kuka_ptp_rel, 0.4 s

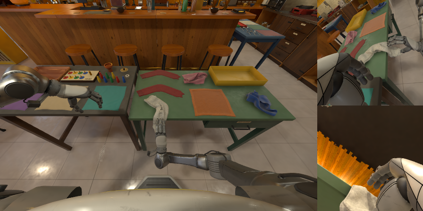R joints 23 13 -85 59 -98 -100 131, 498 -1 776, 100 0 -1, 1 0 100, 73, tips 11 7 134, 25 95 135, 6 97 135, -11 98 131. L joints 8 87 -5 135 99 -58 -15, 461 343 1000, 0 0 -100, -50 87 0, 69, tips 12 -8 134, 25 -94 135, 7 -93 135, -11 -94 131. Torso joints 721. Base. Head 0 50. Camera 131 2 1415, 64 0 -77, 0 -100 0

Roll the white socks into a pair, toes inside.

R: PTP_REL {A1 -0.41, A2 -0.61, A3 0.11, A4 -1.50, A5 0.41, A6 0.25, A7 1.17}
R: GRIP(56.0)
R: SET_thumb({thumb_x 1.1, thumb_y 7.6, thumb_z 0.0})
R: SET_index({index_x 0.0, index_y -8.4, index_z 0.0})
R: SET_middle({middle_x -0.1, middle_y -8.3, middle_z 0.0})
R: SET_ring({ring_x 0.1, ring_y -8.6, ring_z 0.0})
L: GRIP(69.3)
